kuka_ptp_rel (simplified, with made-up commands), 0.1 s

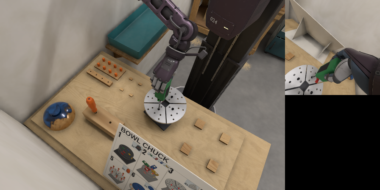R joints 107 19 -106 115 62 -71 92, 472 47 299, 0 1 -100, 98 20 0, 36, tips 12 14 104, 18 63 105, 4 63 105, -10 64 102, -23 59 92. Torso joints 802. Base. Camera 782 265 854, -35 -38 -86, -75 66 2

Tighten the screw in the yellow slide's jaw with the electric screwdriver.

PTP_REL {A1 -0.07, A2 0.07, A3 -0.04, A4 0.08, A5 -0.12, A6 0.02, A7 0.05}
GRIP(20.5)
